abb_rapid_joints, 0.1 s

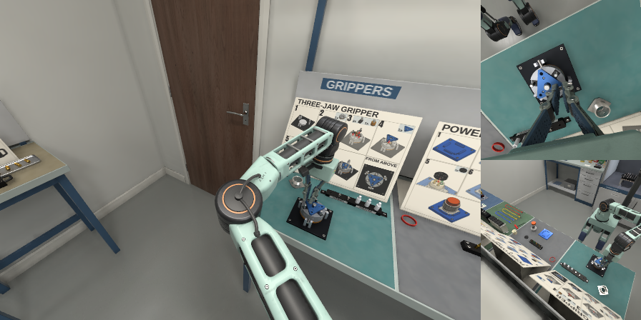R joints -66 78 -98 88 -101 -98 166, 538 200 84, 1 0 -100, 17 99 0, 9. Torso joints 333. Base. Camera -5 179 605, 70 41 -59, 51 -86 0
MoveAbsJ [-65.8,78.4,-98.3,87.6,-101.2,-98.1,166.3], vmax, fine, tool0;
g_MoveTo 8.7;
Set_torso [333.2];
Set_base [0.0,0.0,0.0];

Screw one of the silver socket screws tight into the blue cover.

MoveAbsJ [-65.9,78.5,-98.3,87.6,-101.2,-98.1,166.4], vmax, fine, tool0;
g_MoveTo 22.8;
Set_base [-0.2,0.1,0.0];
